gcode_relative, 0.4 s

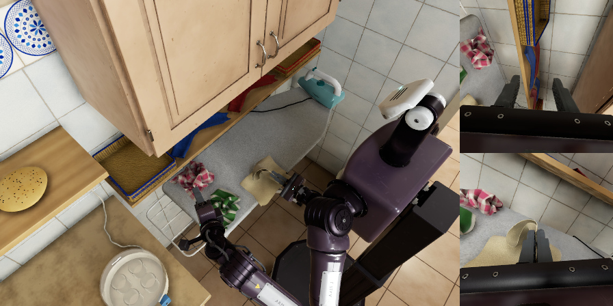R 387 54 994, 100 9 -5, 10 -86 50, 2. L 399 420 1243, 91 -33 -26, 24 -9 97, 51. Base. Camera -28 653 2140, 44 -38 -81, -67 -74 -2

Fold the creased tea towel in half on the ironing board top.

T1 G91 G1 X8.5 Y-20.9 Z18.5 A9.6 B-1.4 C0.0 S0.0
